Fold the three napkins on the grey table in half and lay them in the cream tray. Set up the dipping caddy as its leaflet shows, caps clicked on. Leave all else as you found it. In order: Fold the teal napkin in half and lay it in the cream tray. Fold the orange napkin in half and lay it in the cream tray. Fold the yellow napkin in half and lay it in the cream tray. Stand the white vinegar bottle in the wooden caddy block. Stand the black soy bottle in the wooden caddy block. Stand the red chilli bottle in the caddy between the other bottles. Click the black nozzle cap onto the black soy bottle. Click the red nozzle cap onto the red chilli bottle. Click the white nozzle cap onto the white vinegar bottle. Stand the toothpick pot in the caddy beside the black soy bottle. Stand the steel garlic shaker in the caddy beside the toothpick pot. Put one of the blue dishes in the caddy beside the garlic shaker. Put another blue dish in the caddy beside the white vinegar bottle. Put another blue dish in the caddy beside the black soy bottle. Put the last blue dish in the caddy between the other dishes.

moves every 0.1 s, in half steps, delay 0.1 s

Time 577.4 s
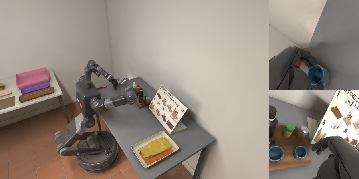C536 R494789612501600500600500492071t515504625i524589626m506590626r490540566l479539559e486733540 L431815702500600500474500403040t515482624i524426625m506427625r490460561l479460555e362747723

R510460408500472500500t500498500i500502500m500502500e471508375 Lr500499497l500499498
R514462405500472500500
R516466404500472500500t500498500i500502500m500502500 L498496498r500499498l500499498
R516468404500472500500t500498500 L498492500
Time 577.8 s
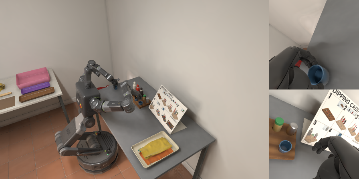C536 R496782594500600500599500511074t515502625i524592626m506592626r490540566l479539559e480735515 L431815702500600500474500403040t515482624i524426625m506427625r490459558l479459553e362747723

R516472404500470500500t500498500i500502500m500502500 L500482500
R514476405498470500500 L500472498r499499499
R514478405500470500500t500498500i500503500m500503500 L501464496e501478496
R512480405500470500500 L506456489
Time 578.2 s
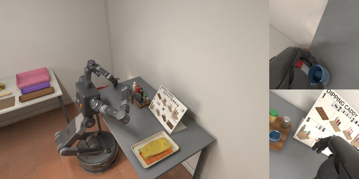C536 R499777576500600500595500531079t515500624i524594626m506594626r490540566l479539559e469745493 L431811702500600500474500403040t515482624i524426625m506427625r490458556l478459551e361746723

R512482405500470500500t500497500i500503500m500503500 L521452473500498500500
R512484405498470500500 L543452452
R512486407498472500500t500497500i500502500m500502500 L560460436500496502500
R511490412500474500500 L565472430500494502500e606468462
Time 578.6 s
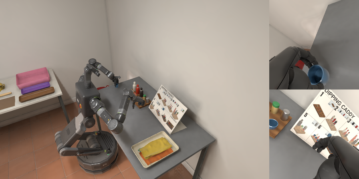C536 R501774555500600500586500551086t514496624i524597626m506597626r490540566l479539559e453759477 L438802694500600500475500403040t515482624i524426625m506427625r490458556l478458551e372739719

R509492422500476500500i500502500m500502500 L564486429500492500500e604474459
R507492437500480500500e468534485 L562492429500494498500e599480456
R505492456500484498500t501499500 L560494429500494498500
R502496471498490498500 L561498431500494500500e590490445
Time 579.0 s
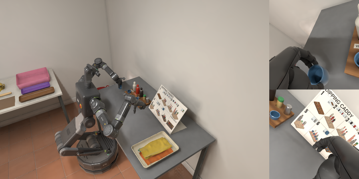C536 R503773543500600500579500561089t514495624i524599626m506599626r490540566l479539559e447764473 L449800681500600500479500402040t515482624i524426625m506427625r490458556l478458551e387735712

R501498485 L563498433498494500500e582476435
R499498494500498500500 L565496432498494500500e579476429
L566496436500494498500e573488431
R496496501500500500500 L566496438500492498500e571502431
